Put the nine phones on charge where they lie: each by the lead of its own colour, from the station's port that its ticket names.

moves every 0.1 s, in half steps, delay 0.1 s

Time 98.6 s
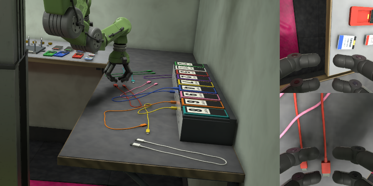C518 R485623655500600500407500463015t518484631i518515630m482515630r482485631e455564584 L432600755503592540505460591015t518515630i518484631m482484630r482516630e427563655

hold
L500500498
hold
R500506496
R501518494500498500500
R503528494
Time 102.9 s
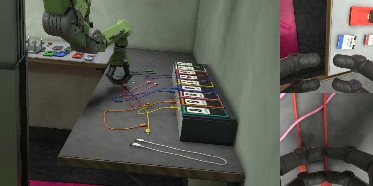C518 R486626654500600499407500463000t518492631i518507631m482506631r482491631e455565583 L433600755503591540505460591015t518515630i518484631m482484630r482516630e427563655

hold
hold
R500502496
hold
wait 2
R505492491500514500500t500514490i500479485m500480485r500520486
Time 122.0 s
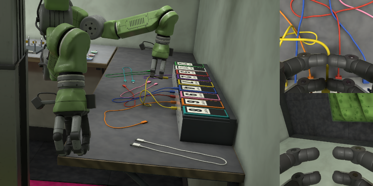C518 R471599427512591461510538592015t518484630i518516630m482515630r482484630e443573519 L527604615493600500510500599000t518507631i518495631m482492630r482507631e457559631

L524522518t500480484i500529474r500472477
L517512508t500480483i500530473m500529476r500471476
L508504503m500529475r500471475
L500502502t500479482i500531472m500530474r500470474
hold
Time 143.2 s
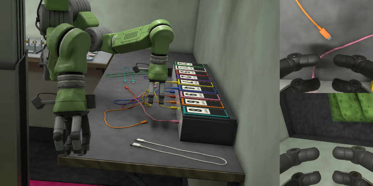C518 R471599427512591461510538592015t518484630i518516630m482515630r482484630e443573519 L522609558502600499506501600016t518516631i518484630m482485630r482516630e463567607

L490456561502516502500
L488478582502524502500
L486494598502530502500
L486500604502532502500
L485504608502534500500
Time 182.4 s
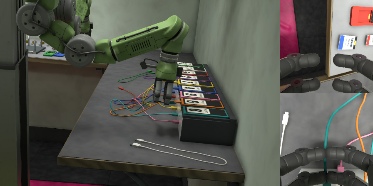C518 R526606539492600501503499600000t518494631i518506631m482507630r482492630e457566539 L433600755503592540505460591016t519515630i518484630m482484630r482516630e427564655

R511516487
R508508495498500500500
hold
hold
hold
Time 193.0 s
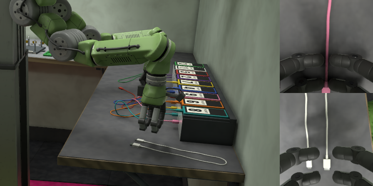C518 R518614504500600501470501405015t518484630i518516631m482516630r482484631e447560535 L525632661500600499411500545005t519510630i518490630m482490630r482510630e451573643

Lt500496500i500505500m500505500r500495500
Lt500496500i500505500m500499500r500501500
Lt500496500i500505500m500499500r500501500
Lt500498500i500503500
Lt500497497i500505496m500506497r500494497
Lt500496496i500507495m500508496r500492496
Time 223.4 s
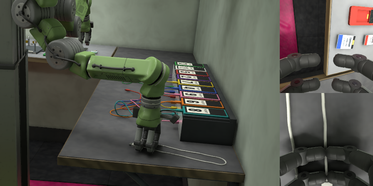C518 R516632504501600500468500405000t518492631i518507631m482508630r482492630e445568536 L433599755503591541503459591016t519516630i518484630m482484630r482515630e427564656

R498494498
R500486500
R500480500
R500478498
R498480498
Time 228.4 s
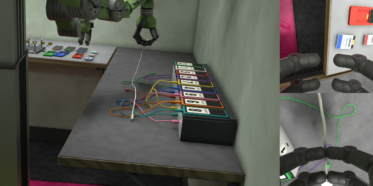C518 R515582683506598517405500531000t518492631i518506631m482508630r482492631e474536604 L433600756503591541503459591016t519516630i518484630m482484630r482515630e427564656

R504498500504500500500
hold
R500500496
hold
hold
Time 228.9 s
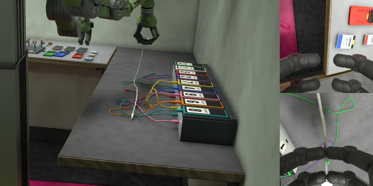C518 R515581684506598519405500532000t518492631i518506631m482508630r482492631e474535605 L433599755503591541503459591016t519516630i518484630m482484630r482515630e427564656

R500502496
hold
hold
hold
hold
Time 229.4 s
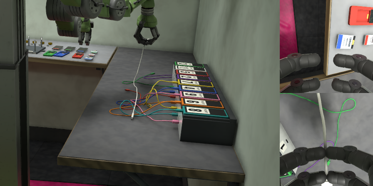C518 R515581684506598519405500532000t518492631i518506631m482508630r482492631e474535605 L433599756503591541503459591016t519516630i518484630m482484630r482515630e427564656

hold
hold
hold
hold
hold
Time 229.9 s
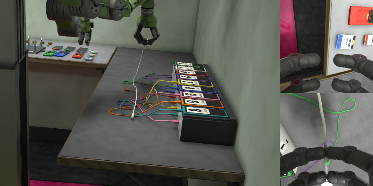C518 R515581684506598519405500532000t518492631i518506631m482508630r482492631e474535605 L433600756503591541503459591016t519516630i518484630m482484630r482515630e427564656

hold
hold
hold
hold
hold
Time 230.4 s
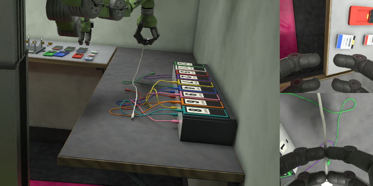C518 R515581684506598519405500532000t518492631i518506631m482508630r482492631e474535605 L433600756503591541503459591016t519516630i518484630m482484630r482515630e427564656

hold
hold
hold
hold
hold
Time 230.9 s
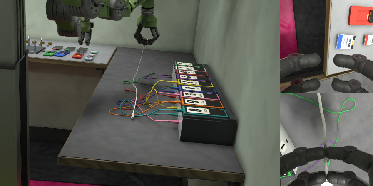C518 R515581684506598519405500532000t518492631i518506631m482508630r482492631e474535605 L433600756503591541503459591016t519516630i518484630m482484630r482515630e427564656

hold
B500501500
B501503500
B501505500
B501506500
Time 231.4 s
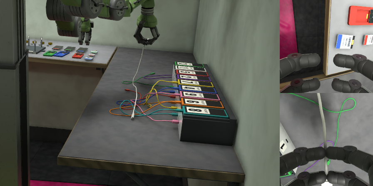C518 R516581684506598519405500532000t518492631i518506631m482508630r482492631e474535606 L433599756503591541503459591016t519516630i518484630m482484630r482515630e427564656

B501507500
B501508500
B501508500
B502509500
B502510500
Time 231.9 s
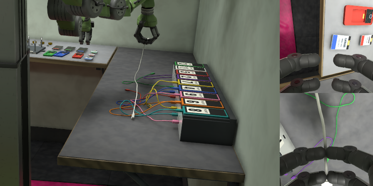C518 R516581689506598519405500532000t518492631i518506631m482508630r482492631e474535610 L433600761503591541503459591016t519516630i518484630m482484630r482515630e427564660

B502510500
B502510500
B502510500
B501509500
B501509500
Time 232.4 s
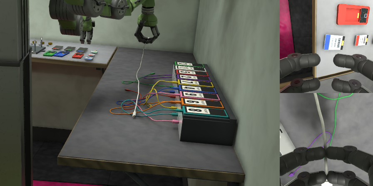C518 R516582694506598519405500532000t518492631i518506631m482508630r482492631e475535615 L434600766503591541503459591016t519516630i518484630m482484630r482515630e428564666

B501508500
B502506500
B501505500
B501504500
B500503500
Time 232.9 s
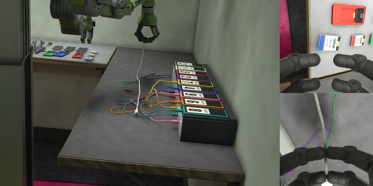C518 R516582698506598519405500532000t518492631i518506631m482508630r482492631e475535619 L434600770503591541503459591016t519516630i518484630m482484630r482515630e428564670

hold
hold
B501502500
B501504500
B501505500
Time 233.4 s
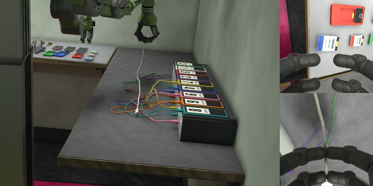C518 R516581699506598519405500532000t518492631i518506631m482508630r482492631e475535620 L434599771503591541503459591016t519516630i518484630m482484630r482515630e428564671

B501506500
B502508500
B502509500
B501509500
B501509500
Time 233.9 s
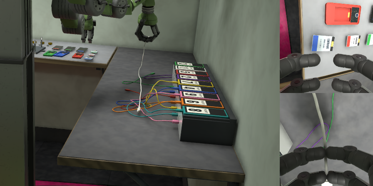C518 R517581703506598519405500532000t518492631i518506631m482508630r482492631e476535624 L435600775503591541503459591016t519516630i518484630m482484630r482515630e428564675

B502510500
B502510500
B502510500
B502509500
B502509500
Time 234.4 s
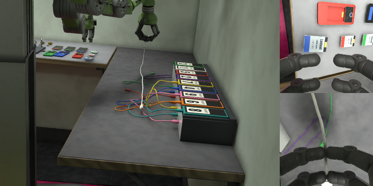C518 R517582708506598519405500532000t518492631i518506631m482508630r482492631e476535629 L435600780503591541503459591016t519516630i518484630m482484630r482515630e429564680

B501508500
B501507500
B501505500
B501504500
B500503500
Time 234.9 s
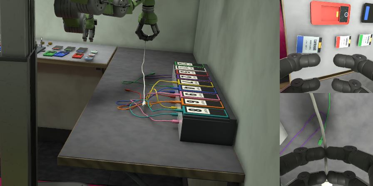C518 R517581712506598519405500532000t518492631i518506631m482508630r482492631e476535633 L435600784503591541503459591016t519516630i518484630m482484630r482515630e429564684

hold
hold
B501502500
B501504500
B501505500
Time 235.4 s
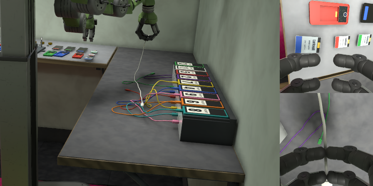C518 R517581713506598519405500532000t518492631i518506631m482508630r482492631e476535635 L435599785503591541503459591016t519516630i518484630m482484630r482515630e429564685

B501506500
B501507500
B501508500
B502509500
B502510500
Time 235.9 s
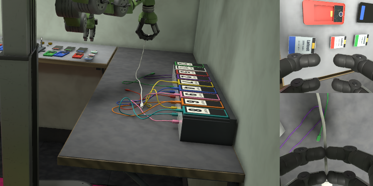C518 R517581717506598519405500532000t518492631i518506631m482508630r482492631e476535638 L435600789503591541503459591016t519516630i518484630m482484630r482515630e429564689

B502510500
B502510500
B502510500
B501510500
B501509500
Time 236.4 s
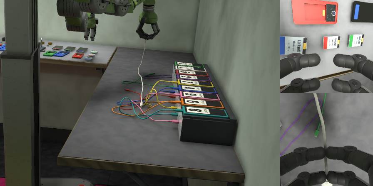C518 R518582723506598519405500532000t518492631i518506631m482508630r482492631e477535644 L436600795503591541503459591016t519516630i518484630m482484630r482515630e430564694

B501508500
B502507500
B501505500
B501504500
hold
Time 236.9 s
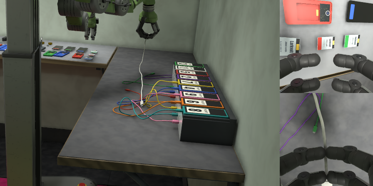C518 R518582727506598519405500532000t518492631i518506631m482508630r482492631e477535648 L436600799503591541503459591016t519516630i518484630m482484630r482515630e430564698

B500501500
B500501500
B500502500
B501504500
B501505500
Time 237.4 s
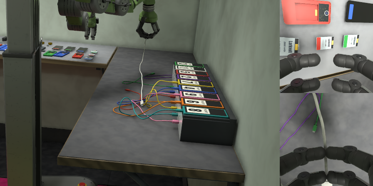C518 R518581727506598519405500532000t518492631i518506631m482508630r482492631e477535649 L436599799503591541503459591016t519516630i518484630m482484630r482515630e430564699

B501506500
B501507500
B502509500
B502510500
B502510500
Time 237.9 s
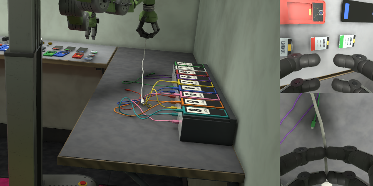C518 R518581731506598519405500532000t518492631i518506631m482508630r482492631e477535653 L436599803503591541503459591016t519516630i518484630m482484630r482515630e430564703

B502510500
B502510500
B501510500
B501509500
B502508500
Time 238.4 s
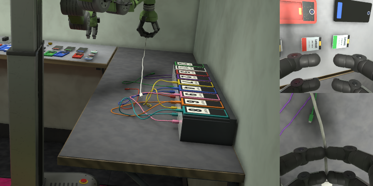C518 R519582737506598519405500532000t518492631i518506631m482508630r482492631e478535658 L437600809503591541503459591016t519516630i518484630m482484630r482515630e430564709

B502507500
B501507500
B501506500
B501504500
hold
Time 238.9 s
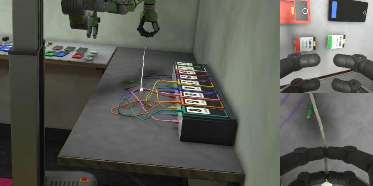C518 R519582741506598519405500532000t518492631i518506631m482508630r482492631e478535662 L437600813503591541503459591016t519516630i518484630m482484630r482515630e431564713

B500501500
B500502500
B500504500
B501506500
B502508500
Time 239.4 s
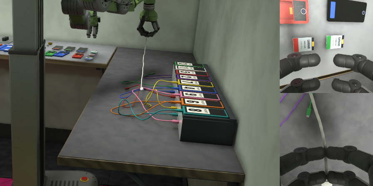C518 R519581742506598519405500532000t518492631i518506631m482508630r482492631e478535663 L437599814503591541503459591016t519516630i518484630m482484630r482515630e431564714

B502509500
B501509500
B501508500
B501507500
B501505500
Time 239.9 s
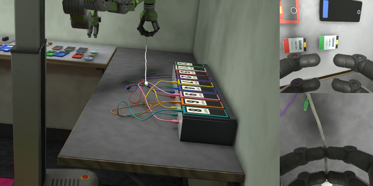C518 R520582747506598519405500532000t518492631i518506631m482508630r482492631e478535668 L437600819503591541503459591016t519516630i518484630m482484630r482515630e431564718

B501503500
hold
hold
hold
hold
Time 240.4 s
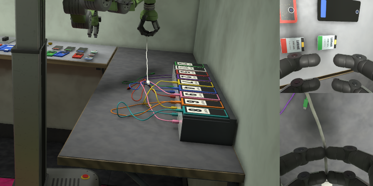C518 R520582748506598519405500532000t518492631i518506631m482508630r482492631e478535670 L438599820503591541503459591016t519516630i518484630m482484630r482515630e431564720

hold
hold
hold
hold
hold
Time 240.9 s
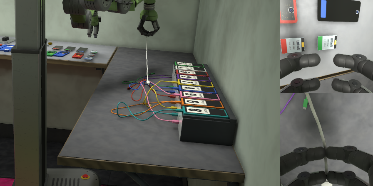C518 R520581748506598519405500532000t518492631i518506631m482508630r482492631e478535670 L437600820503591541503459591016t519516630i518484630m482484630r482515630e431564720

hold
hold
hold
hold
hold
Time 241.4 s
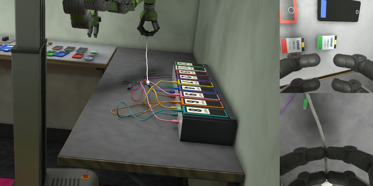C518 R520581748506598519405500532000t518492631i518506631m482508630r482492631e478535670 L437599820503591541503459591016t519516630i518484630m482484630r482515630e431564720

hold
hold
hold
hold
hold
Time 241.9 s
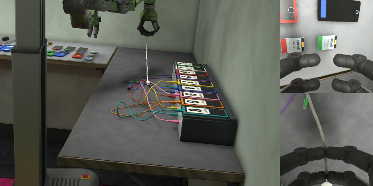C518 R520581748506598519405500532000t518492631i518506631m482508630r482492631e478535670 L437599820503591541503459591016t519516630i518484630m482484630r482515630e431564720

R498496498
R498492500502500500500
R498488502
R498486502504500498500
R498484502
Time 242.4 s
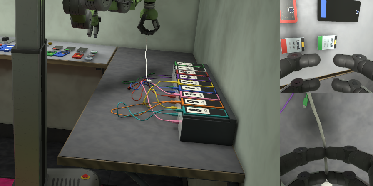C518 R520579749506598520405500532000t518492631i518506631m482508630r482492631e479534670 L437599820503591541503459591016t519516630i518484630m482484630r482515630e431564720

R496488500502500500500
R498488500502500500500
R498490500502500498500
hold
R498500498502500500500
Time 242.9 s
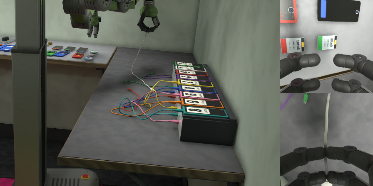C518 R520576750508597522405500531000t518492631i518506631m482508630r482492631e478534670 L437599820503591541503459591016t519516630i518484630m482484630r482515630e431564720

hold
R500500496
hold
hold
hold
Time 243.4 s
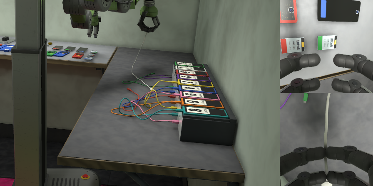C518 R520576750507597523405500531000t518492631i518506631m482508630r482492631e478534670 L437600820503591541503459591016t519516630i518484630m482484630r482515630e431564720

hold
hold
hold
hold
hold
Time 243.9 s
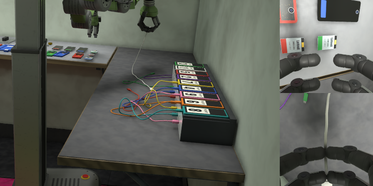C518 R520576750507597523405500531000t518492631i518506631m482508630r482492631e478534670 L437600820503591541503459591016t519516630i518484630m482484630r482515630e431564720

hold
hold
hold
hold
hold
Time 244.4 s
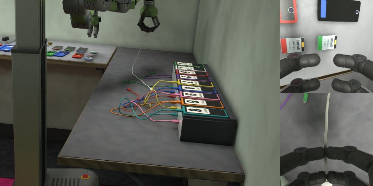C518 R520576750507597523405500531000t518492631i518506631m482508630r482492631e478534670 L437600820503591541503459591016t519516630i518484630m482484630r482515630e431564720

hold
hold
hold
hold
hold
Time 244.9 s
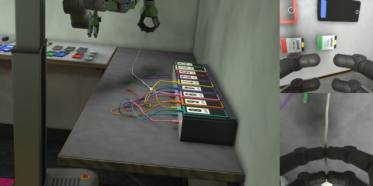C518 R520576750507597523405500531000t518492631i518506631m482508630r482492631e478534670 L437600820503591541503459591016t519516630i518484630m482484630r482515630e431564720

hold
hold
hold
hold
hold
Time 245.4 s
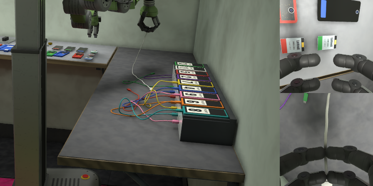C518 R520576750507597523405500531000t518492631i518506631m482508630r482492631e478534670 L437600820503591541503459591016t519516630i518484630m482484630r482515630e431564720

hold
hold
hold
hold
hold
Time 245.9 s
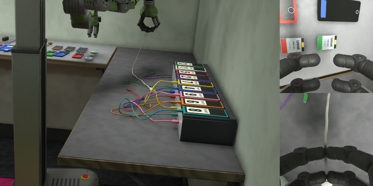C518 R520576750507597523405500531000t518492631i518506631m482508630r482492631e478534670 L437600820503591541503459591016t519516630i518484630m482484630r482515630e431564720

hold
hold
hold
R497502494500502500500
R494512478496510500500
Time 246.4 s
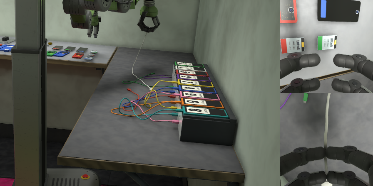C518 R520576750507597523405500532000t518492631i518506631m482508630r482492631e478534670 L437600820503591541503459591016t519516630i518484630m482484630r482515630e431564720

R490524459492520503500
R484538439490532505500
R483546425489540507500
R482552417487544509500
R482554415485546510500
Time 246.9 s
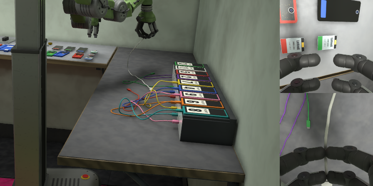C518 R517585735508599513417499556000t518492631i518506631m482508630r482492631e475544664 L437599820503591541503459591016t519516630i518484630m482484630r482515630e431564720

R484554415487546511500
R486554415489546511500
R492556418491548509500
R500560420493550509500
R512562420495552507500
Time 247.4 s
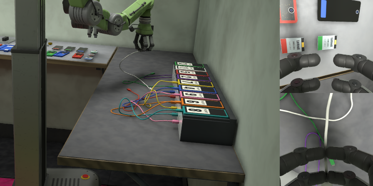C518 R513599713502600502449499586000t518492631i518506631m482508630r482492631e472557651 L437600820503591541503459591016t519516630i518484630m482484630r482515630e431564720

R521562424498554502500
R529564429500552500500
R536564436500548496500
R541562450497540494500
R547558463497530494500
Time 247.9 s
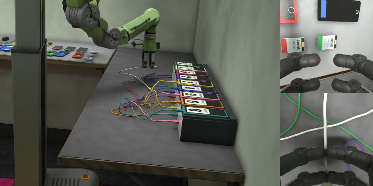C518 R521616694502600500494500600000t518492631i518506631m482508630r482492631e470569638 L437599820503591541503459591016t519516630i518484630m482484630r482515630e431564720

R548548475500518496500
R541536486502508496500
R529522493
R520512496500500498500
R510504497
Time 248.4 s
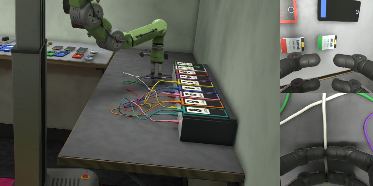C518 R532626689504600499507500600000t518492631i518506631m482508630r482492631e474571636 L438600820503591541503459591016t519516630i518484630m482484630r482515630e431564720

hold
hold
hold
hold
hold
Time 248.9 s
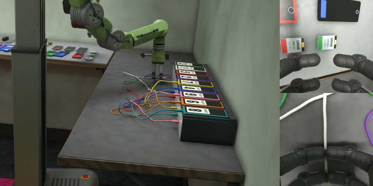C518 R533626689504600499506501600000t518492631i518506631m482508630r482492631e475571636 L437600820503591541503459591016t519516630i518484630m482484630r482515630e431564720

hold
hold
hold
hold
hold
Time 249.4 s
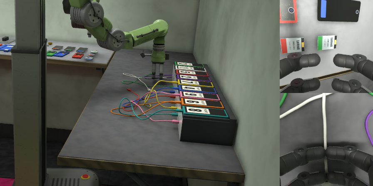C518 R533626689504600499506501600000t518492631i518506631m482508630r482492631e475571636 L437600820503591541503459591016t519516630i518484630m482484630r482515630e431564720

hold
hold
hold
hold
hold
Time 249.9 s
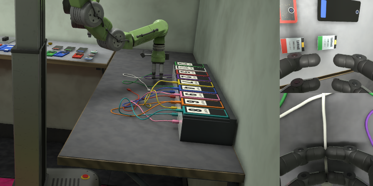C518 R533626689504600499506501600000t518492631i518506631m482508630r482492631e475571636 L437600820503591541503459591016t519516630i518484630m482484630r482515630e431564720

R506502499
R512502499498500498500
R516502498
R516502498
R514502499500500498500
R510502499
